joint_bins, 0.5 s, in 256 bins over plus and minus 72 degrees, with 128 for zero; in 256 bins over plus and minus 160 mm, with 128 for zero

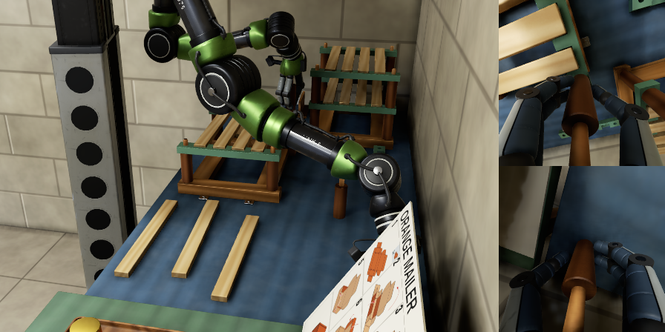R joints 36 21 55 -40 -47 -118, 500 -598 34, 2 -8 -100, -22 97 -9, 35, tips 0 -27 145, 12 25 147, -12 25 147. L joints -21 -10 116 -38 -92 -114, 411 167 163, -1 2 -100, 63 78 0, 21, tips 0 19 144, 12 -19 146, -12 -19 146. Torso joints 724. Base. Camera 196 -1380 688, 5 90 -43, 100 -6 0

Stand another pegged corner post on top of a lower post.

128 128 128 128 128 128 18 128 131 128 128 122 128 128 122 128 128 129 132 128 125 126 82 128 141 130 128 115 129 128 116 129 128 128 128 128
